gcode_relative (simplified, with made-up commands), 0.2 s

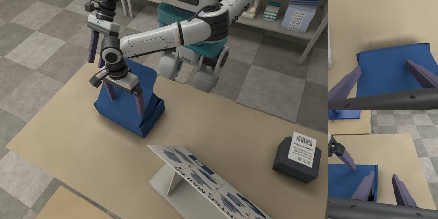R 515 -145 215, 64 1 -77, -8 -99 -7, 50. L 575 43 139, 5 0 -100, 2 -100 0, 128. Base. Camera 875 468 823, -43 -35 -83, -56 83 -6

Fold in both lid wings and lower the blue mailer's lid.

T1 G91 G1 X0.1 Y-0.2 Z9.2 A2.3 B5.6 C-4.0 S79.8
T2 G91 G1 X1.7 Y0.3 Z-12.7
